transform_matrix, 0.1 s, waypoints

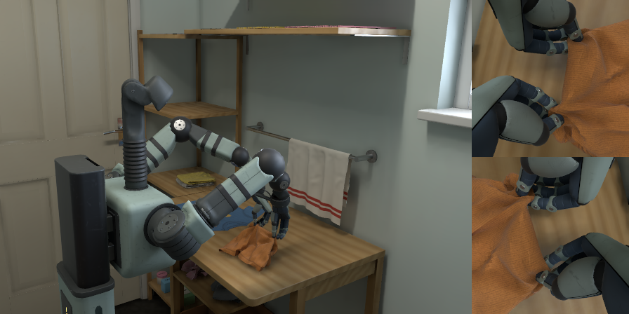R 505 -88 82, -37 -20 -91, 79 45 -42, 0, tips 15 40 102, 19 51 107, 2 42 104, -11 40 102. L 504 17 86, -36 20 -91, -78 47 42, 0, tips 14 -40 101, 18 -51 105, 2 -47 104, -10 -44 102. Base. Camera -437 -1176 726, 56 79 -25, 82 -58 1
right matrix: -0.489 0.790 -0.370 0.505 0.872 0.446 -0.201 -0.088 0.006 -0.421 -0.907 0.082; gripper: 0.000; thumb: 0.015 0.040 0.102; index: 0.019 0.051 0.107; middle: 0.002 0.042 0.104; ring: -0.011 0.040 0.102
left matrix: -0.513 -0.777 -0.365 0.504 -0.858 0.472 0.200 0.017 0.017 0.416 -0.909 0.086; gripper: 0.000; thumb: 0.014 -0.040 0.101; index: 0.018 -0.051 0.105; middle: 0.002 -0.047 0.104; ring: -0.010 -0.044 0.102
base: 0.000 0.000 0.000

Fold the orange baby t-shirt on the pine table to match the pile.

right matrix: -0.481 0.796 -0.367 0.528 0.877 0.430 -0.216 -0.088 -0.014 -0.426 -0.905 0.059; thumb: 0.019 0.069 0.081; index: 0.015 0.023 0.093; middle: 0.004 0.034 0.099; ring: -0.011 0.041 0.102
left matrix: -0.503 -0.782 -0.368 0.527 -0.864 0.451 0.222 0.017 -0.008 0.430 -0.903 0.062; thumb: 0.018 -0.067 0.082; index: 0.016 -0.028 0.094; middle: 0.004 -0.039 0.099; ring: -0.010 -0.045 0.102
